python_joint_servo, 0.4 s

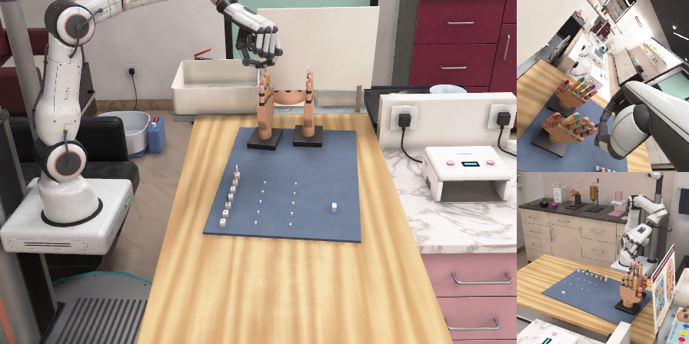R joints -41 9 80 -69 90 30, 589 266 251, 6 -22 -97, 97 -22 11, 0, tips 24 56 154, 27 74 157, 10 64 89, -14 61 79, -31 59 72. Torso joints 336. Base. Camera 714 -1308 823, -8 86 -50, 100 8 -2
arm.servo_j([-0.718, 0.156, 1.397, -1.198, 1.563, 0.518])
arm.gripper.move(0.000)
arm.move_thumb(0.024, 0.056, 0.154)
arm.move_index(0.027, 0.074, 0.157)
arm.move_middle(0.010, 0.064, 0.089)
arm.move_ring(-0.014, 0.061, 0.079)
arm.move_little(-0.031, 0.059, 0.072)
torso.move(0.336)
base.move(0.000, 0.000, 0.000)

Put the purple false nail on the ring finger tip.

arm.servo_j([-0.719, 0.159, 1.425, -1.190, 1.541, 0.553])
arm.move_thumb(0.026, 0.063, 0.150)
arm.move_index(0.028, 0.066, 0.153)
arm.move_ring(-0.014, 0.062, 0.079)
